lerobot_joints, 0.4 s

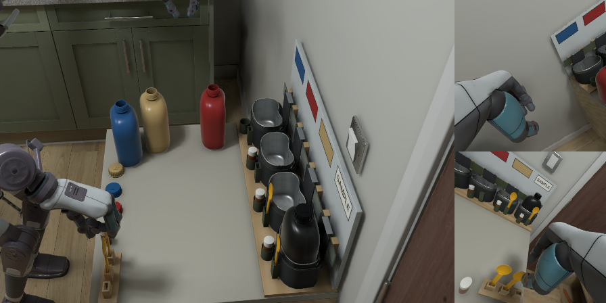R joints 147 100 -116 140 -122 66 -131, 526 -411 197, 6 -1 -100, 100 -4 6, 12, tips 21 35 153, 23 81 155, 9 54 93. L joints 122 85 -83 131 59 -71 57, 629 387 284, 15 2 -99, -98 -11 -15, 23, tips 21 -36 153, 29 -80 155, 5 -80 155. Torso joints 415. Base. Camera 817 -1060 1102, -2 71 -70, 100 4 1
{"right_j1.pos": 147.0, "right_j2.pos": 99.7, "right_j3.pos": -116.3, "right_j4.pos": 139.9, "right_j5.pos": -121.6, "right_j6.pos": 65.7, "right_j7.pos": -131.4, "right_grip.pos": 10, "right_thumb_x.pos": 21.4, "right_thumb_y.pos": 35.3, "right_thumb_z.pos": 152.8, "right_index_x.pos": 23.2, "right_index_y.pos": 81.4, "right_index_z.pos": 154.8, "right_middle_x.pos": 8.6, "right_middle_y.pos": 54.2, "right_middle_z.pos": 93.2, "left_j1.pos": 121.8, "left_j2.pos": 84.9, "left_j3.pos": -82.6, "left_j4.pos": 131.1, "left_j5.pos": 59.5, "left_j6.pos": -70.6, "left_j7.pos": 57.0, "left_grip.pos": 20, "left_thumb_x.pos": 21.4, "left_thumb_y.pos": -36.1, "left_thumb_z.pos": 153.0, "left_index_x.pos": 29.3, "left_index_y.pos": -79.8, "left_index_z.pos": 154.7, "left_middle_x.pos": 5.4, "left_middle_y.pos": -80.0, "left_middle_z.pos": 154.7, "t1.pos": 415.3, "forward.pos": 0.0, "left.pos": 0.0, "turn_left.pos": 0.0}

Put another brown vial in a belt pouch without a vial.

{"right_j1.pos": 144.4, "right_j2.pos": 100.0, "right_j3.pos": -118.0, "right_j4.pos": 139.3, "right_j5.pos": -124.5, "right_j6.pos": 62.1, "right_j7.pos": -130.9, "right_grip.pos": 10, "right_thumb_x.pos": 21.5, "right_thumb_y.pos": 35.1, "right_thumb_z.pos": 152.9, "right_index_x.pos": 23.1, "right_index_y.pos": 81.2, "right_index_z.pos": 154.8, "right_middle_x.pos": 8.3, "right_middle_y.pos": 54.2, "right_middle_z.pos": 92.7, "left_j1.pos": 121.8, "left_j2.pos": 84.9, "left_j3.pos": -82.6, "left_j4.pos": 131.2, "left_j5.pos": 59.5, "left_j6.pos": -70.6, "left_j7.pos": 57.0, "left_grip.pos": 20, "left_thumb_x.pos": 21.4, "left_thumb_y.pos": -36.0, "left_thumb_z.pos": 153.0, "left_index_x.pos": 29.2, "left_index_y.pos": -80.5, "left_index_z.pos": 154.8, "left_middle_x.pos": 5.5, "left_middle_y.pos": -80.1, "left_middle_z.pos": 154.6, "t1.pos": 415.2, "forward.pos": 0.0, "left.pos": 0.0, "turn_left.pos": 0.0}
